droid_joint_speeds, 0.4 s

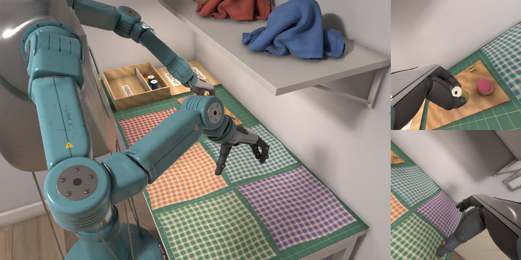R joints -21 67 17 126 50 -62 31, 383 -403 1030, 0 0 -100, 100 0 0, 96, tips 15 -12 123, 21 106 124, 4 106 125. L joints 69 18 -103 81 29 -68 100, 524 93 880, 0 -1 -100, -97 -25 0, 24, tips 15 -27 125, 21 -65 125, 4 -66 126. Torso joints 421. Base. Camera 53 -920 1587, 31 74 -59, 91 -41 -4

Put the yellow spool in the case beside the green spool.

[0.00, 0.00, 0.00, 0.00, 0.00, 0.00, 0.00, 0.00, 0.000, 0.000, 0.000, 0.000, 0.000, 0.000, 0.000, 0.000, 0.000, 0.16, 0.30, 0.03, 0.41, 0.11, -0.22, 0.07, 0.91, 0.000, -0.005, -0.004, 0.000, 0.000, 0.000, 0.000, 0.000, 0.000, 0.000, 0.000, 0.000, 0.000]
